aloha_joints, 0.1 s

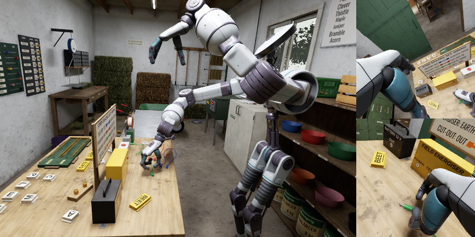R joints 83 31 -97 89 46 -42 63, 748 24 37, -6 18 -98, 95 31 0, 11, tips 24 36 133, 26 81 135, 9 54 93. L joints 108 36 -54 99 67 -109 51, 697 138 654, 0 0 -100, -100 0 0, 119, tips 21 14 152, 30 -130 154, 6 -130 154. Torso joints 544. Base. Camera 867 1074 643, -23 -94 -26, -97 23 6
[1.888, 0.625, -0.940, 1.724, 1.163, -1.894, 0.892, 1.00, 0.021, 0.014, 0.152, 0.030, -0.130, 0.154, 0.006, -0.130, 0.154, 1.453, 0.533, -1.700, 1.545, 0.808, -0.728, 1.094, 0.09, 0.024, 0.036, 0.133, 0.026, 0.081, 0.135, 0.009, 0.054, 0.093, 0.544, 0.000, 0.000, 0.000]

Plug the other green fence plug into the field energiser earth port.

[1.889, 0.625, -0.940, 1.724, 1.163, -1.894, 0.893, 1.00, 0.021, 0.014, 0.152, 0.030, -0.130, 0.154, 0.006, -0.130, 0.154, 1.416, 0.513, -1.692, 1.525, 0.757, -0.725, 1.123, 0.10, 0.024, 0.035, 0.133, 0.026, 0.081, 0.135, 0.009, 0.055, 0.092, 0.544, 0.000, 0.000, 0.000]
